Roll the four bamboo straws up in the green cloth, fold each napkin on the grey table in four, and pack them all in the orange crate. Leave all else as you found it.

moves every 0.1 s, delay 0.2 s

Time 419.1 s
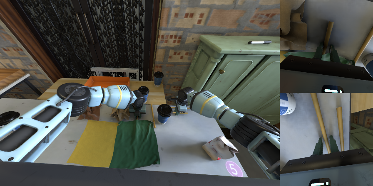C546 R571660349500600500505500600022e600585280 L498659341500600500600500493022e441567304 E503545

hold
hold
R500500500500500500494 L500502500500500500494
hold
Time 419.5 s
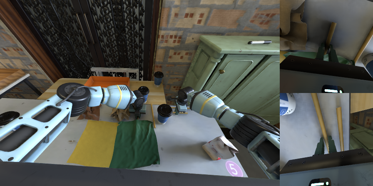C546 R571660349500600500505500600014e600585280 L498659341500600500600500493014e441567304 E503545

hold
hold
R501492500500500500497 L500501509500499500497
R501484501500500500497 L499501519500498500497
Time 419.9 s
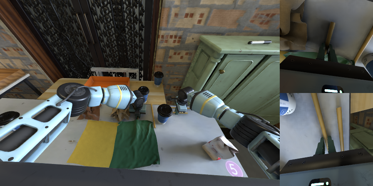C546 R571660349500600500505500600011e600585280 L498659341500600500600500493011e441567304 E503545

R501480501500500500497 L499500524500497500500
R501481501500500500497 L500500523
R501481501500500500497 L500499523500498501500
R500480501500500500497 L499497522502497501500
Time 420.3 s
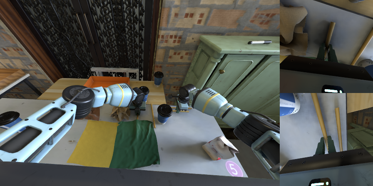C546 R571653349500600500505500600011e602583280 L498659349500600500600500496011e445569304 E503545

R500475500 L498493516507497500500
R500468500 L498486509512498500500
R500465500 L497482505514499500500e478473509
R500466500 L498483504514499499500e482473507
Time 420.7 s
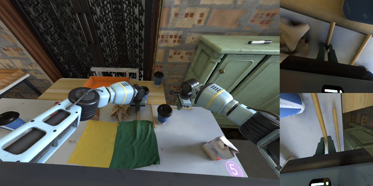C546 R572643349500600500505500600011e605579280 L497656356500600506600500500011e449570302 E503545

R500466500 L498483505514499499500
R499466499 L498482504512499500500
R499470497e506485502 L497476497503502500500
R499473496 L498470490493506500500
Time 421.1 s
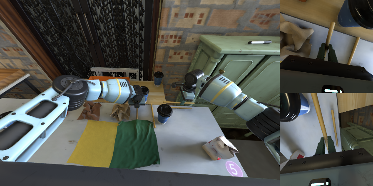C546 R572628349500600500506500600011e608574281 L496649359500596528600500502011e441560306 E503545

R498474495 L498466488488508501500
R498476495 L500468487487509501500
R498485494 L501481486491512501500e496489500
R498495493 L503496484496516502500
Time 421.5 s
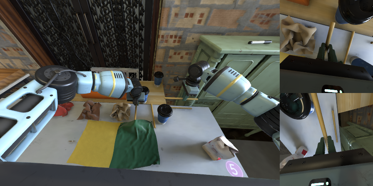C546 R571616347500600500505500600011e610568281 L495636355501598519600500493011e436551307 E503545

R497500494500499500500 L504503483498517501500
R497501494 L503504483498517501500
R497500493500499500500 L503503484498517501500
R497500493 L504503483499518502500
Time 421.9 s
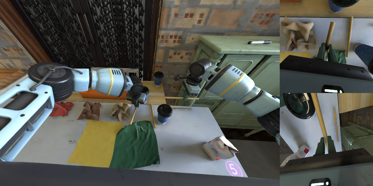C546 R570614345500600500505500600011e612567280 L496634348503599512595501470011e434549307 E503545

R498500493499499500500 L504503483499518501500
R498499493 L504503483499518501500e499497500
R497499493500499500500 L503503483498517501500
R497500493 L503503483498517502500
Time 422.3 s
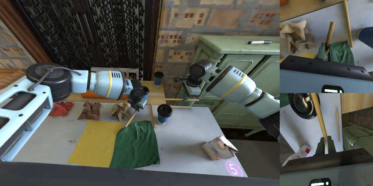C546 R569614342500600500503500600011e613567279 L498635341504599510584502446011e432549307 E503545

R498500494 L503503483498517502500
R498500494500499500500 L504503483499518501500
R497500493 L504503483499518501500
R497500493 L503503483499517501500
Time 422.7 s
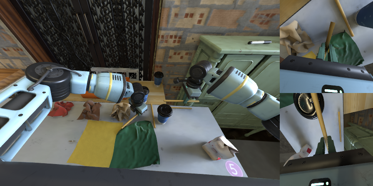C546 R568613339500600500503500600011e614568278 L499636333503600506567503426011e432548307 E503545

R497499493 L503503483499517501500e503498501
R498500493500499500500 L503504484498517501500
R498500494 L504503484498518502500
R497499494500499500500 L504502483499518502500
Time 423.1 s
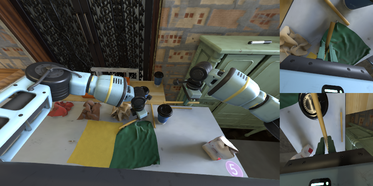C546 R567613336500600500502500600011e615568277 L501637327503600505548503412011e432548306 E503545

R497499493 L503503482499517501500
R497500493499499500500 L503504483499517501500
R497500493 L503503484498517501500
R497500494500499500500 L503505483498516501500e506499500
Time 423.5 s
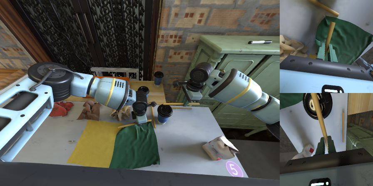C546 R565613332500600500500500600011e617568276 L502639319501600502520501402011e433548306 E503545

L502515479499510501500
R500500499 L502525475
L501531473500501500500
L501530476
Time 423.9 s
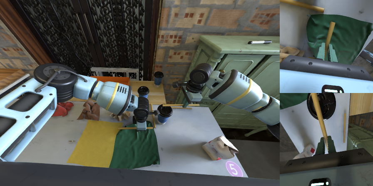C546 R564613331500600500499500600011e617569275 L503642312500600500501500400011e436550307 E503545

R500499500 L501523485
L501515495
L500511500
L500511500500500500514e503504499
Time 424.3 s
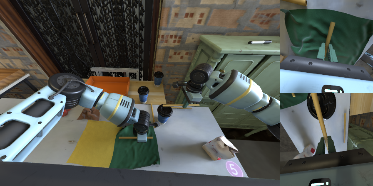C546 R564613330500600500499500600011e617569275 L504655302500600500500500400011e439558306 E503545

L500507500500500500503
L500502500500500500510
hold
hold
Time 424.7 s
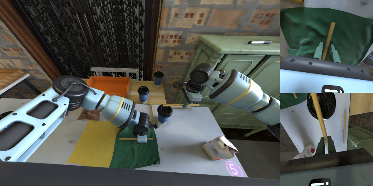C546 R565613331500600500499500600011e617569275 L504659302500600500501500400021e440560306 E503545

hold
hold
hold
L500485500
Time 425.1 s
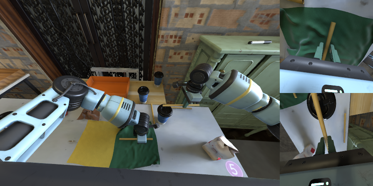C546 R565613331500600500499500600011e617569275 L504659302500600500500500400022e440560306 E503545

L497471500
L487469500
L476474499
L471475498e471477499
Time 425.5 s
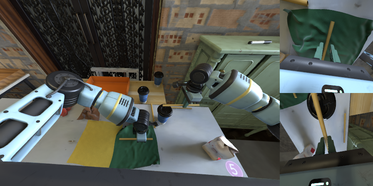C546 R564613331500600500499500600011e617569275 L503652302500600500500500400022e438556306 E503545

L470475498e470476497
L471476498e469478495
L470477498500499500504e468480493
L465484499500494500500e465485491
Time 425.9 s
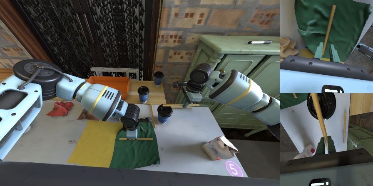C546 R564613331500600500499500600011e617569275 L492641302500600500500500400022e426546306 E503545

L461491500499489500507
L459495500499487500500
L459496500500486501504
L460496500500487501500e458504479
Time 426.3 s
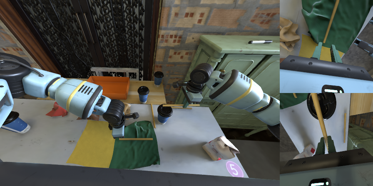C546 R564612330500600500499500600011e617568275 L477633301501600500509500400029e410539302 E503545

L460495500500487500504e455507474
L459496500500486500500e456506471
L459496500500487500503e459510468
L459496500499487501500
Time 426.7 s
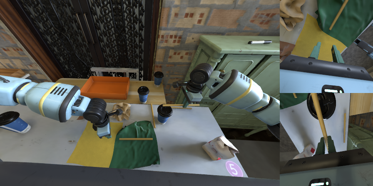C546 R564613331500600500499500600011e617569275 L457632302501600500531500405037e391541293 E503545

L462496500500487501500
L476498500500492500500
hold
R501500500500500500497
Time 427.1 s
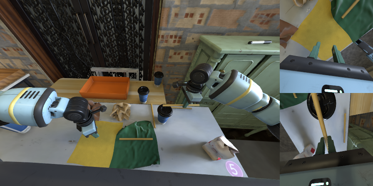C546 R565613331500600500499500600011e617569275 L441630302500600500547500412040e375543279 E503545

R501500500500500500497
R500500500500500500497
R499500500500500500497
R499500500500500500497
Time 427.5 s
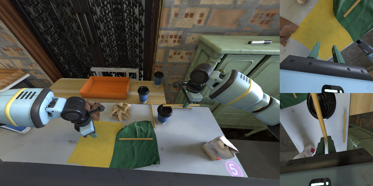C546 R565613330500600500499500600011e617569275 L439630302500600500549500413040e373543277 E503545

R500500500500500500497
R500500500500500500497
R500500500500500500497
R500500500500500500497 L503501503500496500500
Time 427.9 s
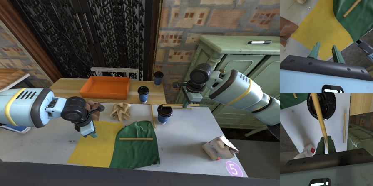C546 R564613330500600500499500600011e617569275 L439630302500600500549500413040e373543277 E503545

R500500500500500500497 L510505506500489500500
R501500500500500500497 L515508509500484501500
R501501500500500500497 L517509509500483501500
R500500500500500500497 L517508510500482500495
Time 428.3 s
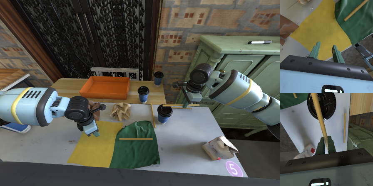C546 R564613330500600500499500600011e617569275 L442631303500600500558500419040e375544279 E503545

R499500500500500500497 L516508509500482499500e517504515
R500500500500500500497 L516508509500483500500
R500500500500500500497 L517508510500483500500
R500500500500500501497 L517508510500483500500
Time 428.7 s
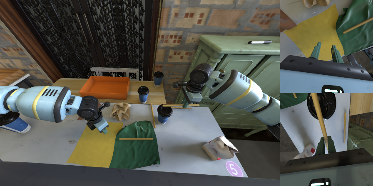C546 R564613330500600500499500600011e617569275 L449635307500600500578500437035e382546286 E503545

R500500500500500501497 L516508510500483500500
R500500500500500500497 L516508509500483500496
R500500500500500500497 L517508509501483500500
R500500500500500500497 L517509510501483500500
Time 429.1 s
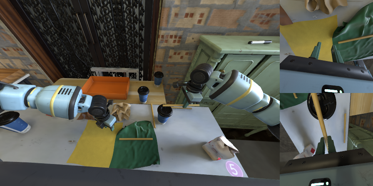C546 R564613330500600500499500600011e617569275 L457638312500600500591500459035e389549292 E503545

R501500500500500500497 L516509510500482499500e516506509
R500500500500500500497 L516508509500482499500
R500500500500500500497 L516508509500483500500
R500500500500500500497 L517508509500483500495
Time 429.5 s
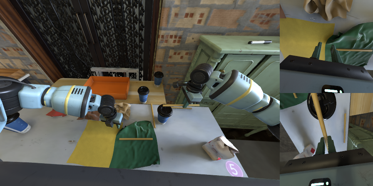C546 R565613330500600500499500600011e617569275 L464642316500600500599500485031e397553296 E503545

R500500500500500500497 L517508510500483500500
R500500500500500500497 L518515510500483500500
R500500500500500500497 L521526511501484500500
R500500500500500500497 L518526509501488500500
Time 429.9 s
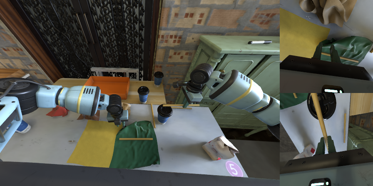C546 R565613330500600500499500600011e617569275 L471646320500600500599500511026e404557299 E503545

R500500501500500500497 L509513504500494500500
R500500500500500500497 L502503501
R499500500500500500497
R500500500500500500497
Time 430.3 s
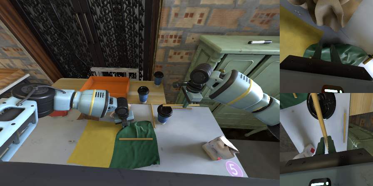C546 R564613331500600500499500600011e617569275 L477654323500600500597500525026e412564301 E503545

R500500500500500500497 L500501501500498500500e501497501
R500500500500500500497 L499504502500494500500
R500500500500500500497 L499506502500491500500
R500500500500500500497 L499508502500490500500
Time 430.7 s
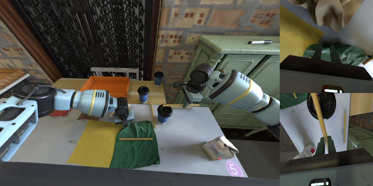C546 R564613330500600500499500600011e617569275 L477654323500600500596500528026e412563301 E503545

R500500500500500500497 L500507502501492500500
R500500500500500500497 L500506499500496500500
R500500500500500500497 L500505498
R500500500500500500497 L501504498
